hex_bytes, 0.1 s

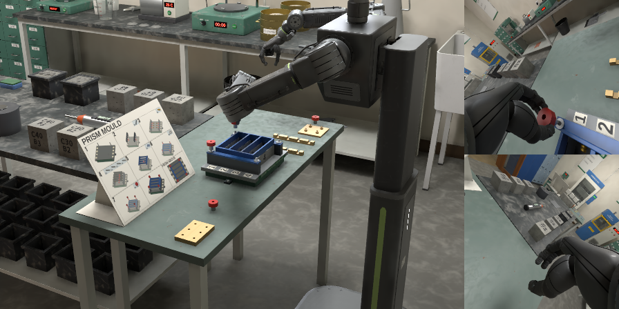R 149 735 2537, 1 100 -1, -97 1 24, 27, tips 12 19 105, 20 59 105, 5 60 105, -8 34 55, -18 33 50. L 4 872 2251, 0 100 0, 44 0 -90, 24, tips 13 -21 104, 20 -58 105, 5 -58 105, -9 -35 47, -18 -35 43. Base. Camera 1815, 0 41 91, 100 1 0

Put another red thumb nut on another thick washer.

800800800800800800A8B800800800800800800800800800800800800800800800800800800800800800E1B800800800800800800800800800800800800800800800800800800
